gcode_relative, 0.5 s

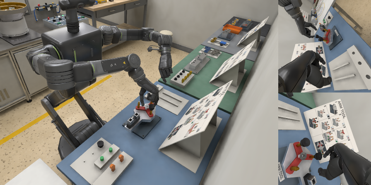R 541 -14 1015, 18 -30 -94, 87 50 0, 23, tips 15 20 124, 16 73 125, 6 44 67, -10 43 58, -22 42 53. L 490 264 1004, 41 11 -91, -26 97 0, 29, tips 15 -16 125, 15 -77 125, 7 -43 74, -10 -40 66, -22 -39 59. Base. Camera 847 -593 1613, -42 66 -63, 81 58 7

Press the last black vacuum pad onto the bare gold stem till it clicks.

T1 G91 G1 X-41.0 Y-103.2 Z1.4 A0.5 B-0.1 C9.9 S23.5
T1 M100 (index) -0.5 -1.7 0.4
T1 M100 (middle) 0.0 0.0 5.0
T1 M100 (ring) 0.1 -2.8 5.0
T1 M100 (little) 0.5 -1.8 4.8
T2 G91 G1 X-0.4 Y-0.6 Z0.4 A0.0 B0.0 C0.0 S29.6
M100 (base) 0.0 -0.1 0.0
